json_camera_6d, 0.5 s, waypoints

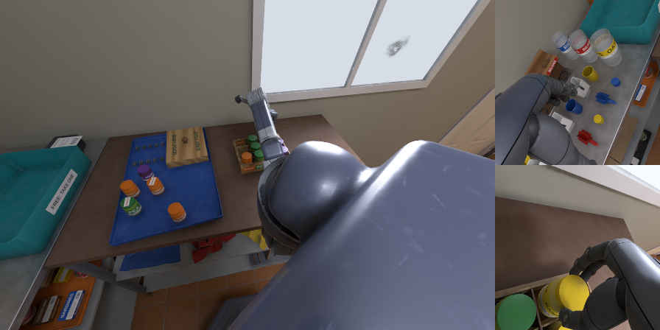R 83 -184 894, 2 68 74, 51 -64 58, 41, tips 15 18 125, 24 74 125, 6 74 125, -10 43 56, -22 42 51. L -528 325 129, 0 68 73, 90 32 -29, 96, tips 15 12 123, 21 -106 124, 4 -106 125, -13 -107 122, -28 -104 102. Base. Head -56 47. Camera 662, 0 -68 -73
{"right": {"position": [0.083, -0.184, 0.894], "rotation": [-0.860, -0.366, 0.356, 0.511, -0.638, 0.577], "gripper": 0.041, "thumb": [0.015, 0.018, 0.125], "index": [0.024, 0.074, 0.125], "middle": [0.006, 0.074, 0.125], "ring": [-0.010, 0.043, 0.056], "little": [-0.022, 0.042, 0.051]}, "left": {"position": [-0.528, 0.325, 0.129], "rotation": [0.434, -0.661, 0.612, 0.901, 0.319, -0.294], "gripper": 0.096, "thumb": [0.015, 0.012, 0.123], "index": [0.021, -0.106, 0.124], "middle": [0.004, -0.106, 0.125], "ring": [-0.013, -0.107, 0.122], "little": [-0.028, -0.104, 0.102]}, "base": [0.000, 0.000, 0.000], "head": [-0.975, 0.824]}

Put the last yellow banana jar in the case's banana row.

{"right": {"position": [0.083, -0.153, 0.928], "rotation": [-0.860, -0.367, 0.356, 0.511, -0.638, 0.576], "gripper": 0.026, "thumb": [0.016, 0.036, 0.120], "index": [0.023, 0.064, 0.123], "middle": [0.006, 0.065, 0.122], "ring": [-0.010, 0.043, 0.055], "little": [-0.022, 0.042, 0.051]}, "left": {"position": [-0.528, 0.325, 0.128], "rotation": [0.434, -0.662, 0.611, 0.901, 0.319, -0.295], "gripper": 0.096, "thumb": [0.015, 0.012, 0.123], "index": [0.021, -0.106, 0.124], "middle": [0.004, -0.106, 0.125], "ring": [-0.013, -0.107, 0.122], "little": [-0.028, -0.104, 0.102]}, "base": [0.000, 0.000, 0.000], "head": [-0.975, 0.824]}
